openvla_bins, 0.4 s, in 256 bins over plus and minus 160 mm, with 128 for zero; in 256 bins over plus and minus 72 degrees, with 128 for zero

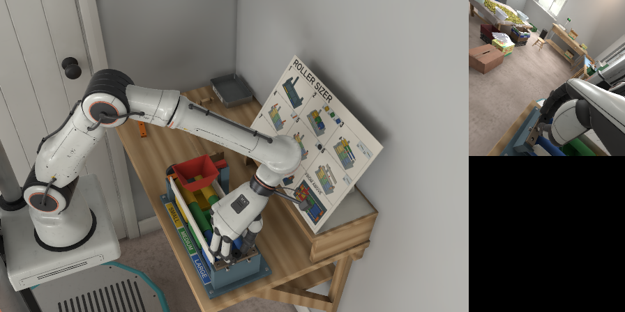R 8 245 1326, -2 70 71, -83 38 -41, 21, tips 21 47 176, 33 88 177, 9 89 177, -14 58 84, -30 58 76. Base. Camera 1232, 2 -71 -71

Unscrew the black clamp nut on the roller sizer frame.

126 128 128 131 69 69 11 128 128 128 128 128 128 128 128 128 127 130 126 128 129 126 128 128 128
